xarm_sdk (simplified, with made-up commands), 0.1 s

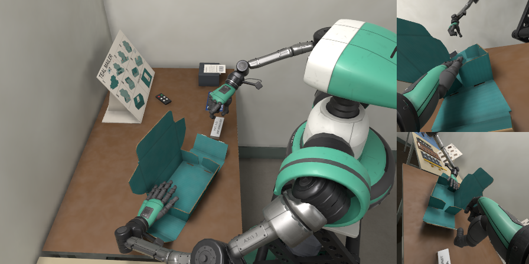R 418 -218 163, 12 30 -95, 35 88 32, 26, tips 17 18 107, 16 75 108, 6 44 74, -10 40 66, -22 39 59. L 466 173 12, -14 -51 -85, -5 86 -50, 28, tips 56 -104 74, 26 -140 101, 4 -153 102, -18 -145 97, -40 -124 84. Base. Camera 107 677 1028, 29 -65 -71, -92 -39 -2
right.set_servo_cartesian([417.9, -218.2, 162.5, 161.2, -0.2, 158.3])
right.set_gripper_position(233)
right.move_thumb(16.6, 18.1, 106.7)
right.move_index(16.4, 75.1, 107.7)
right.move_middle(6.3, 43.6, 74.1)
right.move_ring(-10.2, 40.4, 65.7)
right.move_little(-21.6, 38.8, 59.3)
left.set_servo_cartesian([465.8, 172.5, 12.2, -149.4, -8.3, 178.5])
left.set_gripper_position(249)
left.move_thumb(55.6, -103.6, 74.5)
left.move_index(26.3, -140.4, 100.8)
left.move_middle(4.2, -153.1, 102.0)
left.move_ring(-17.6, -144.8, 97.4)
left.move_little(-40.3, -124.2, 83.8)
base.move(0.0, 0.0, 0.0)

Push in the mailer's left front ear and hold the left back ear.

right.set_servo_cartesian([420.0, -217.2, 161.3, 161.5, -0.4, 158.4])
right.set_gripper_position(235)
right.move_thumb(15.8, 17.6, 106.9)
right.move_index(16.3, 75.4, 107.4)
right.move_middle(6.3, 43.5, 74.0)
right.move_ring(-10.2, 40.6, 65.4)
right.move_little(-21.3, 38.8, 59.3)
left.set_servo_cartesian([463.1, 173.9, 1.8, -150.3, -10.8, 178.7])
left.set_gripper_position(250)
left.move_thumb(55.0, -103.8, 74.6)
left.move_index(26.6, -143.6, 96.7)
left.move_middle(4.1, -152.9, 102.2)
left.move_ring(-18.1, -144.9, 97.4)
left.move_little(-41.7, -118.6, 89.3)
base.move(0.0, 0.2, 0.0)
